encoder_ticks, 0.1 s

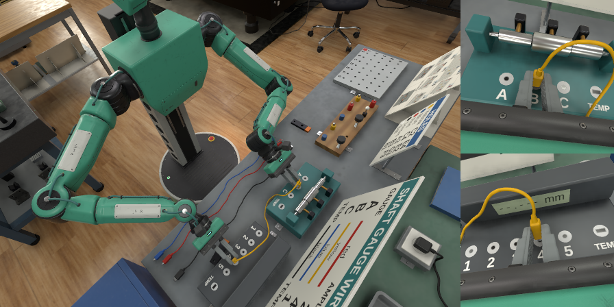R joints 79 61 -97 106 17 -45 82, 724 -347 902, 88 0 -48, -1 -100 -1, 13. L joints 55 14 -65 94 5 -81 64, 726 -2 893, 83 0 -56, -1 -100 -1, 13. Torso joints 581. Base. Camera 903 -407 1726, -45 34 -82, 73 67 -11
2948,2743,948,3253,2239,1534,2982,13,2679,2204,1310,3114,2107,1127,2779,13,581,0,0,2048

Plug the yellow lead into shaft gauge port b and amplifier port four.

2933,2743,954,3253,2206,1536,3001,0,2678,2204,1309,3114,2104,1128,2779,0,581,0,0,2048
